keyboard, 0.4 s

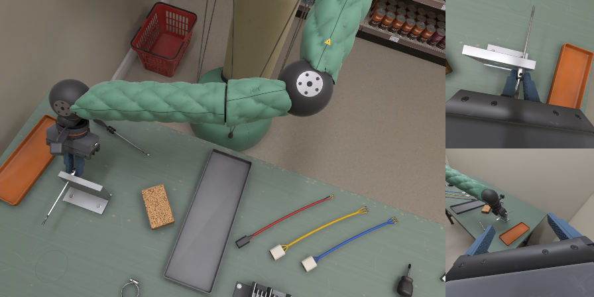R -503 486 613, 27 23 -94, -85 -40 -34, 110. L -299 771 271, -16 87 -47, -95 0 32, 16. Camera 847, 10 91 41, 99 -11 0

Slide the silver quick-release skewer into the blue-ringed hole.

R> s1 L> f1 s1 z28
